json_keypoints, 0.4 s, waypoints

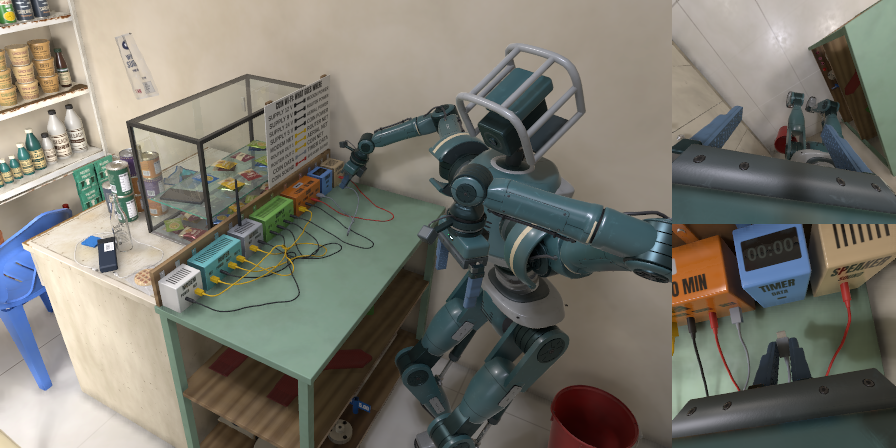R 221 -742 850, 31 -29 -90, -69 -72 -1, 16. L 307 281 1174, 0 0 -100, 0 -100 0, 110. Base. Camera 750 984 1800, -24 -81 -53, -96 27 2
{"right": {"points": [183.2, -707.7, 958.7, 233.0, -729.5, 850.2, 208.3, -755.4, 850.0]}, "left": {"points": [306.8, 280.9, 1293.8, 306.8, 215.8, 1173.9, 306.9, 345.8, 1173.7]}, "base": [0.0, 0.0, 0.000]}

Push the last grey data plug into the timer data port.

{"right": {"points": [206.7, -739.5, 938.3, 250.0, -769.0, 829.9, 235.8, -783.1, 829.9]}, "left": {"points": [307.3, 280.7, 1294.1, 307.2, 215.7, 1174.1, 307.3, 345.7, 1174.1]}}
